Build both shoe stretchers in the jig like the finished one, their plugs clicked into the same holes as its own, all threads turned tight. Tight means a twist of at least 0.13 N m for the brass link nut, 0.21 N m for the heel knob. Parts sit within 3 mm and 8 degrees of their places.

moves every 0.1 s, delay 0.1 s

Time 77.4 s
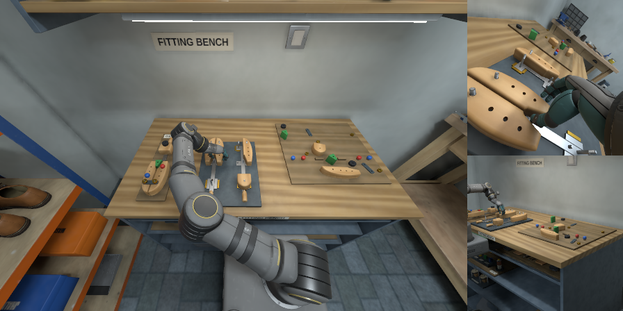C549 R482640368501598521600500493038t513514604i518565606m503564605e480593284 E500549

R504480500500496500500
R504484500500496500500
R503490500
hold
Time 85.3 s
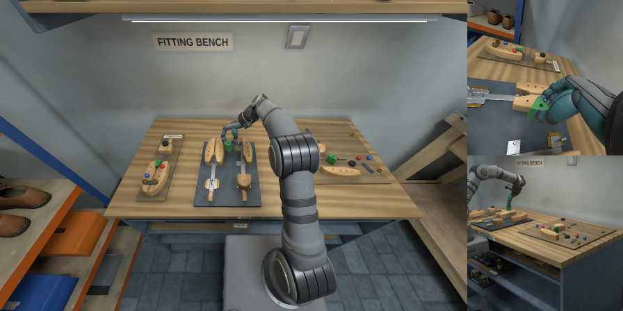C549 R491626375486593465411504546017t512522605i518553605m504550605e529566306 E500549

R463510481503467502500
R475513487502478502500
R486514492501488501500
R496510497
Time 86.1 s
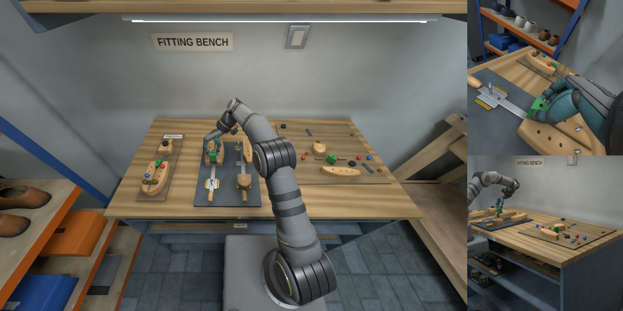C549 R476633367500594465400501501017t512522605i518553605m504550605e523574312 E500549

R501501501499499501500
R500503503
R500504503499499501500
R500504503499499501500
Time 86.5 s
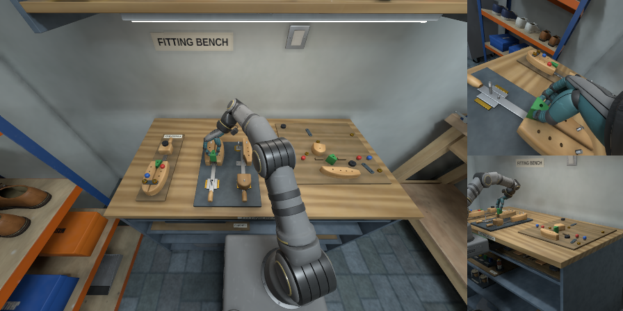C549 R476633367500594465400500500017t512522605i518553605m504550605e523576313 E500549

R500504501
R500503501
R501503500
R501502500
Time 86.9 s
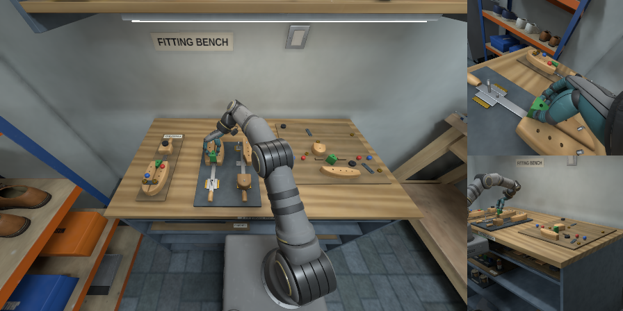C549 R475635368500593464400499499017t512522605i518553605m504550605e523578314 E500549

R501502500t502514496m500496498
hold
R501501500
hold
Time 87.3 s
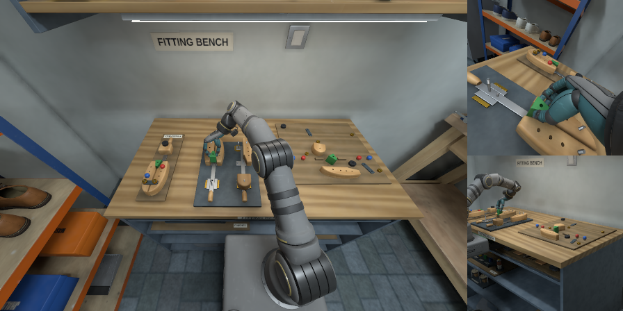C549 R475636368500593464400499499017t513522604i518553605m503550605e523578314 E500549

hold
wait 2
R501501500501500500500
R501503500503500500500
R500504500
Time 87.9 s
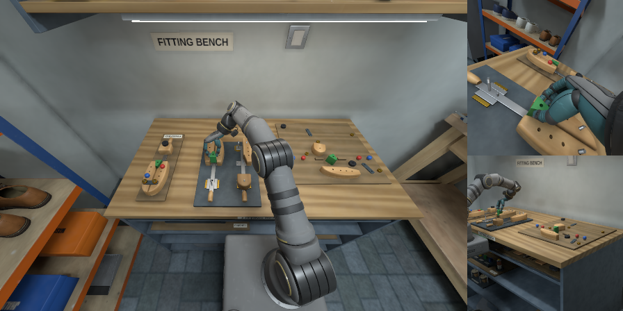C549 R476636368500593464400499499017t513522604i518553605m503550605e523578314 E500549

R500504500
R501505500
R501505500
hold
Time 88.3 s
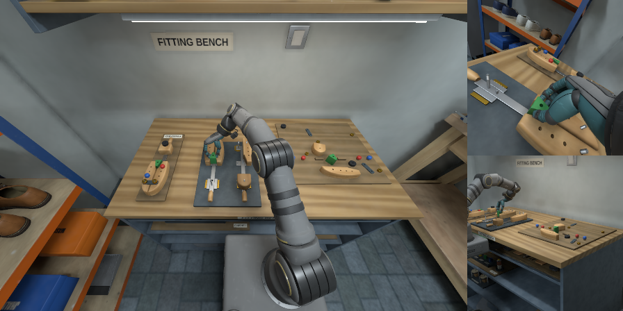C549 R475638368500594466400499499017t513522604i518553605m503550605e523577314 E500549

hold
hold
Rt501507499i500495499m500498500
Rt499500500i500499500m500500501
R501499500t500499500i500501500m500501500
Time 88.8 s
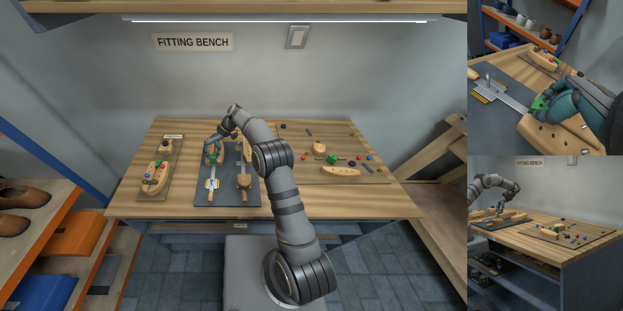C549 R475639368500594466400499499017t513522605i518554605m503550605e523577314 E500549

Rt500499500i500502500m500502500
Rt500499500i500503500m500503500
Rt500498500i500503500m500504500
Rt500497500i500503500m500505500
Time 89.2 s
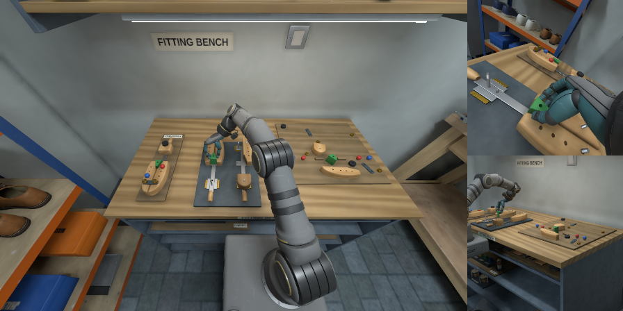C549 R476639368500594466400499499021t513520605i518556605m503551605e523577314 E500549

Rt500499500m500505500
Rm500504500
Rm500501500
hold
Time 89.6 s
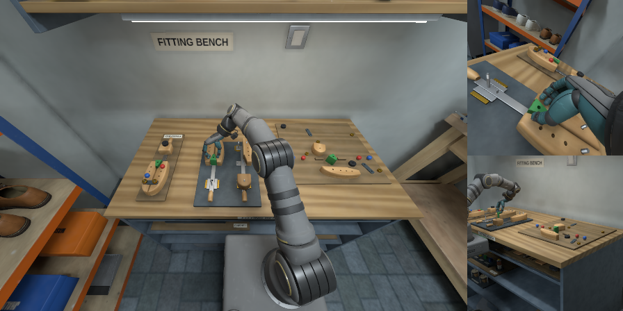C549 R475639368500594466400499499027t513518605i518559605m503556605e523577314 E500549

hold
R501498500
R501496500
R501492500m500502501
R501488500m500503501
R501485500t500501500
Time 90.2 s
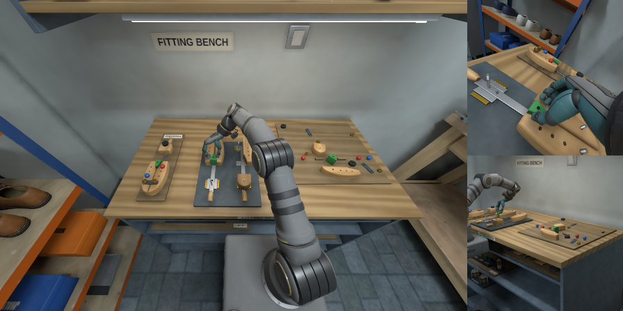C549 R476638368500594466400499499027t513518605i518559605m503556605e523577314 E500549

R501484500
R500488500
R500493500
Ri500501500
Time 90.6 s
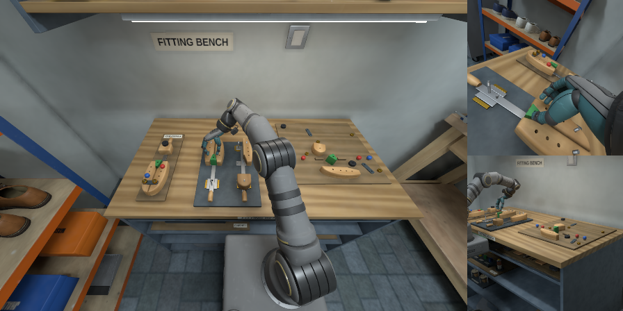C549 R476632368500594466400499499027t513519605i518559605m503559605e523576313 E500549

hold
hold
R506497500500502500500t500496500i500504500m500505500
R513494501501504500500t500490500i500510500m500511500
R526492504502510500500t500485500i500515500m500515500e509481488
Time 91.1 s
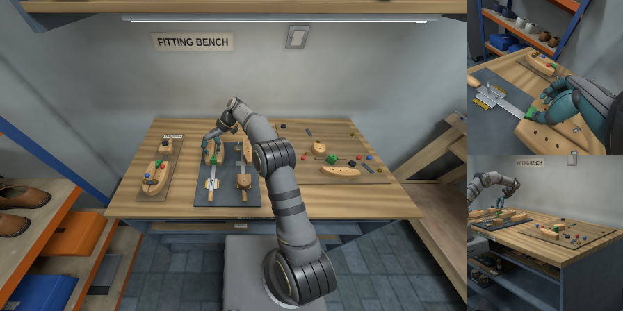C549 R476632368500594466400499500029t513519605i518560605m503560606e523575313 E500549

R539492506503516500500t500482500i500517500m500517500
R555493508504522500500t500483500i500516500m500516500
R567494509505527499500
R573495510505530498500
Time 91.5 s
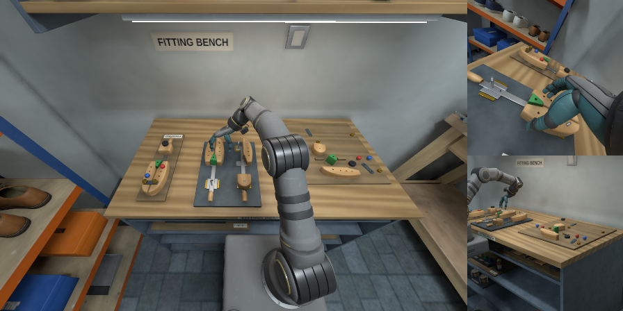C549 R488629370494595470402499518068t513499605i518580606m503580606e528567307 E500549

R575496510505531497500
R576497510505531497500
R575498510505531496500
R575499511504531496500
